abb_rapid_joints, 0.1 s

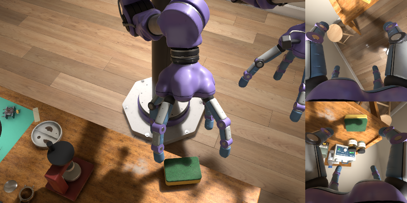R joints 39 -6 93 27 -121 7, 765 -252 174, 56 -14 -82, 73 54 41, 174, tips 0 -96 179, 97 0 179, 0 97 179, -97 0 179. L joints 45 -17 83 56 -139 124, 727 39 175, 30 -32 -90, -54 -84 12, 195, tips 0 110 179, 110 0 179, 0 -110 179, -110 0 179. Camera 1068 -437 808, -55 19 -82, 32 95 0
T_ROB_R: MoveAbsJ [39.0,-6.4,93.2,27.0,-120.9,6.8], vmax, fine, tool0;
T_ROB_R: g_MoveTo 173.7;
T_ROB_R: Set_thumb [0.0,-96.4,179.0];
T_ROB_R: Set_index [96.9,-0.5,179.1];
T_ROB_R: Set_middle [0.0,96.9,178.9];
T_ROB_R: Set_ring [-96.7,0.0,179.0];
T_ROB_L: MoveAbsJ [45.4,-17.2,83.2,56.5,-139.0,123.9], vmax, fine, tool0;
T_ROB_L: g_MoveTo 195.4;
T_ROB_L: Set_thumb [0.0,109.8,178.8];
T_ROB_L: Set_index [109.9,0.0,178.8];
T_ROB_L: Set_middle [0.0,-109.9,178.8];
T_ROB_L: Set_ring [-109.9,0.0,178.8];

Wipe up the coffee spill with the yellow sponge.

Stop;
